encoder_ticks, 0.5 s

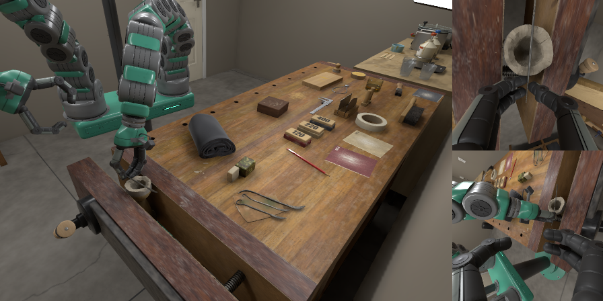R joints 30 10 10 18 30 33 35, 559 -342 208, 18 76 -62, 38 -64 -67, 45, tips 0 -32 130, 12 30 131, -12 31 131. L joints -2 14 -24 13 49 21 129, 611 -261 15, 9 -33 -94, 20 -92 34, 1, tips 0 9 145, 12 -9 146, -12 -9 146. Camera 1226 -424 522, -61 53 -58, 63 77 4
2390,2156,2157,2255,2390,2425,2446,45,0,-32,130,12,30,131,-12,31,131,2023,2211,1774,2191,2605,2290,3513,1,0,9,145,12,-9,146,-12,-9,146

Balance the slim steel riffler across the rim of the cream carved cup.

2390,2156,2157,2255,2390,2425,2446,45,0,-32,130,12,30,131,-12,31,131,2024,2211,1774,2191,2605,2290,3513,45,0,31,145,12,-37,146,-12,-31,146
